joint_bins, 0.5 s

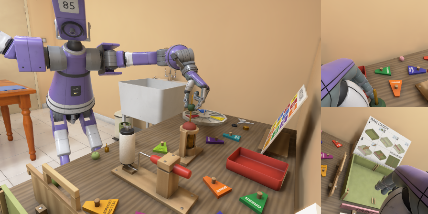R joints 27 122 29 106 109 -67 31, 486 -317 1144, 0 0 -100, 100 0 0, 96, tips 15 -12 123, 21 106 124, 4 106 125, -13 107 122. L joints 133 58 -99 83 82 -49 58, 673 294 965, 14 -41 -90, -94 -35 1, 13, tips 15 -27 125, 15 -66 125, 6 -44 68, -10 -41 60. Torso joints 335. Base. Camera 1154 -179 1144, -79 54 -27, 55 83 5

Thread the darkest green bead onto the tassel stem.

128 128 128 128 128 128 128 255 128 128 128 128 128 128 128 128 128 128 128 128 109 129 127 128 118 146 134 0 128 128 128 128 128 128 128 128 128 128 128 128 128 128 128 128
